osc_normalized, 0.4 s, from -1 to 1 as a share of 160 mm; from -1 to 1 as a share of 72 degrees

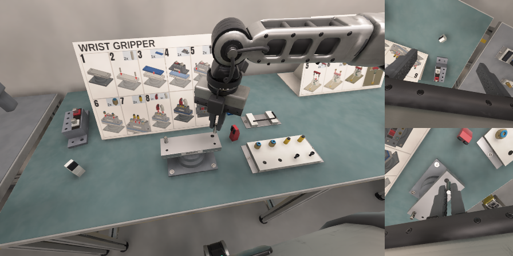R 377 -145 988, -1 0 -100, -61 -79 0, 9. L 361 281 1147, 0 0 -100, -9 100 0, 110. Base. Head -13 50. Camera 115 -17 1308, 63 -15 -76, -23 -97 0

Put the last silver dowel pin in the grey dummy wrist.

[0.013, 0.029, -0.029, 0.000, 0.000, 0.000, 0.99, 0.000, 0.000, 0.000, 0.000, 0.000, 0.000, -1.00, 0.000, 0.000, 0.000, 0.000, 0.000]
